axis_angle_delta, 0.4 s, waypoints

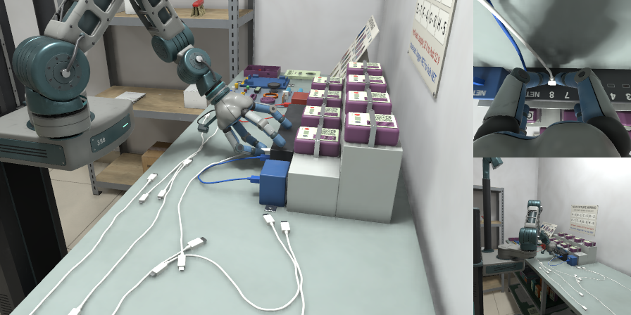R 543 129 852, 69 0 -72, 49 73 47, 85, tips 0 -20 157, 20 0 157, 0 83 157, -87 0 158. Base. Camera 743 -795 1276, -26 86 -44, 96 28 -1

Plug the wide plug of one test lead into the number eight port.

position: 0.8 0.0 0.2; rotation: 0.42 -0.88 -0.21 0.2; gripper: 6.9; thumb: 0.0 1.2 -0.5; index: -2.1 0.0 -1.2; middle: 0.0 0.0 0.1; ring: 0.0 0.0 0.0
base: 0.0 0.0 0.0
